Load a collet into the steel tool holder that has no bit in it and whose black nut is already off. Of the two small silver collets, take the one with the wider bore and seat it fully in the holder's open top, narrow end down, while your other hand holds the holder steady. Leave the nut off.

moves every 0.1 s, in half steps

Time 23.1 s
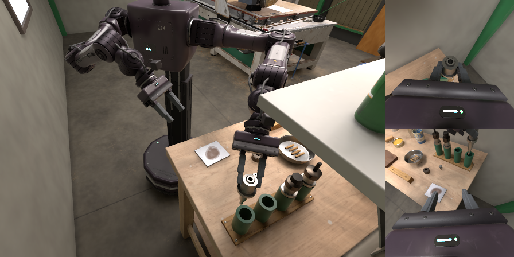C543 R490604380566566464452500412060e390587448 L538610319481560423403500523035e583566442

L522526462499482499500
L507550490497494500500
L503570509
L500566508
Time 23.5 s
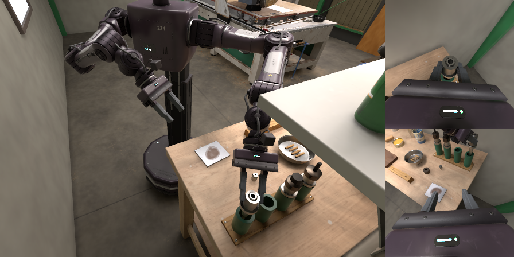C543 R490604380566566464452500412060e390587448 L541623314488560421401500515035e580566438

L500556506
L499542504
L497526506
L498516507
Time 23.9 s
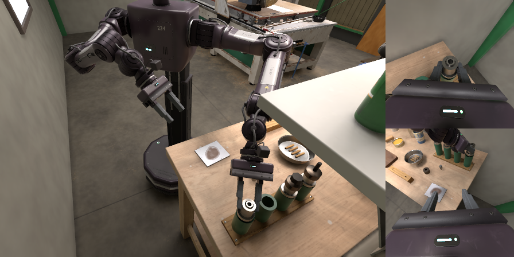C543 R490604380566566464452500412060e390587448 L541632314488560421401500515035e579568436

L500504506
hold
L499494504
hold
L497496503500500500529
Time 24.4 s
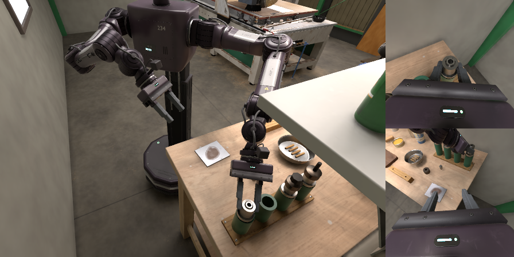C543 R490604380566566464452500412060e390587448 L541633314488560421401500515035e579568436

hold
hold
L500494506
hold
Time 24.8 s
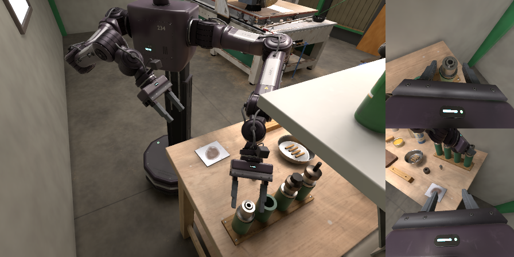C543 R490604381566566464452500412060e390587448 L541632314487560421401500515064e579568436

hold
L500498506
L500486517
L502470531
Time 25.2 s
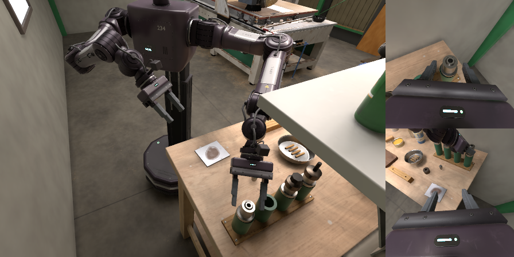C543 R490604380566566464452500412060e390587448 L541631316488560421401500515064e580568437

L506454552
L510444571
L511446578
L510456577
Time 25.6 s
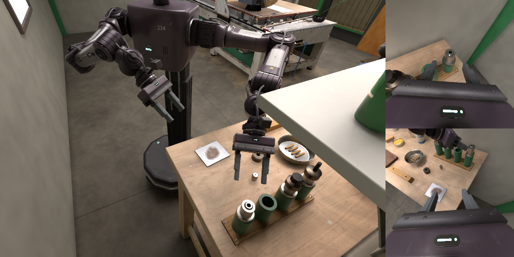C543 R490604381566566464452500412060e390587448 L543620331488560421401500515064e587570451

L506470558
L504480538
L501490518
hold
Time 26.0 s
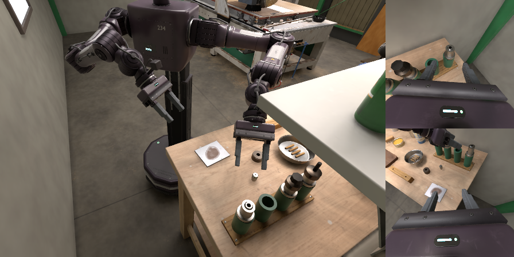C543 R490604380566566464452500412060e390587448 L544616337488560421401500515064e590572458

hold
hold
hold
hold
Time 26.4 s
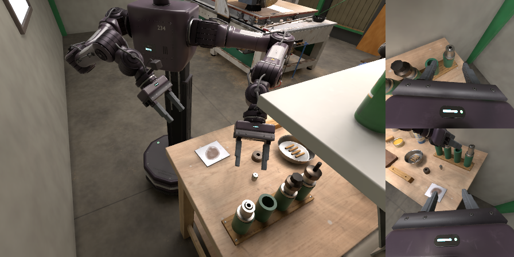C543 R490604380566566464452500412060e390587448 L544617337488560421401500515064e590572458

hold
hold
hold
hold
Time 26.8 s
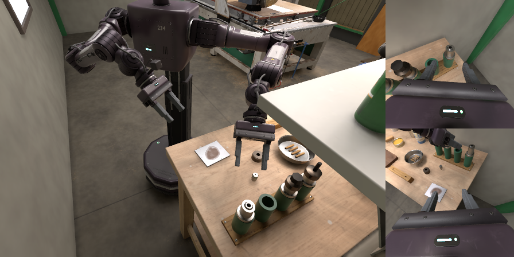C543 R490604380566566464452500412060e390587448 L545617337488560421401500515064e590572458

done
